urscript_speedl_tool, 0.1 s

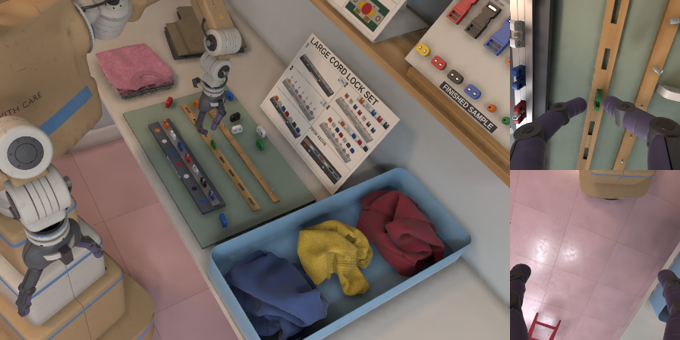R -211 803 413, 0 100 0, 63 0 77, 126, tips 0 -74 146, 0 74 147. L 19 1074 1076, 1 100 -1, 72 1 69, 16, tips 0 16 146, 0 -16 146. Base. Camera 1153, 11 75 65, 99 -14 0

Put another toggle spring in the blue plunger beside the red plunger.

speedl(in_tool([0.000, 0.000, 0.000, 0.00, 0.00, 0.00]), a=5) # right
rq_move(0) # right
set_thumb([0.000, 0.000, 0.000]) # right
set_index([0.000, 0.000, 0.000]) # right
speedl(in_tool([0.043, 0.189, 0.017, -0.02, 0.03, -0.38]), a=5) # left
rq_move(223) # left
set_thumb([0.000, 0.000, 0.000]) # left
set_index([0.000, 0.000, 0.000]) # left
set_base([0.000, 0.000, 0.00])
